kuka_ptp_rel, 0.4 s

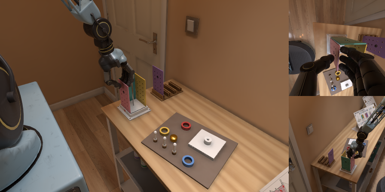R joints -74 43 -33 121 46 14 7, 513 397 1011, 28 1 -96, 96 -1 28, 14, tips 0 -20 176, 30 18 178, 0 18 178, -30 18 178. Torso joints 684. Base. Camera 158 -308 1474, 46 68 -57, 81 -58 -3

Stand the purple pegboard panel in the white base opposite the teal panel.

PTP_REL {A1 -5.02, A2 -3.19, A3 -6.78, A4 0.12, A5 -4.07, A6 5.24, A7 3.27}
GRIP(15.8)
